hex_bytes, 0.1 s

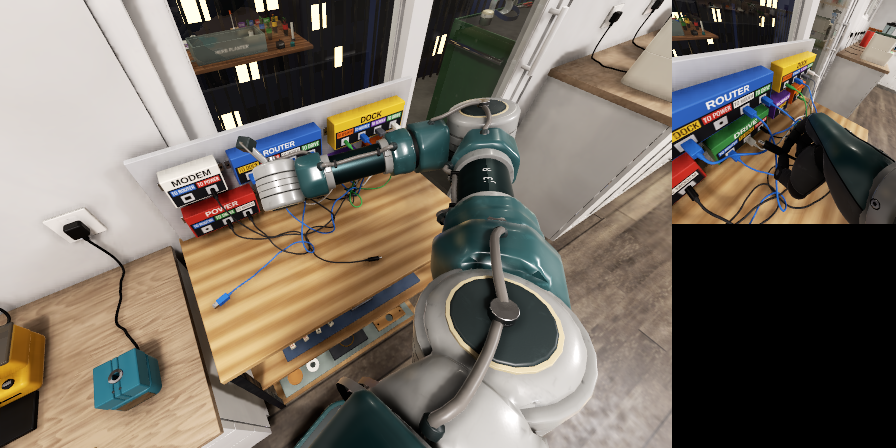R -89 471 469, -29 90 32, 66 -5 75, 0, tips 18 38 106, 19 53 107, 7 45 62, -10 43 56, -22 42 50. Base. Head -46 52. Camera 670, 0 79 62, 100 0 0

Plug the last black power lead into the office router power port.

83C7FD82B7B27EB8E0FE6800800800800800800800800800800800800800800800800800800800800
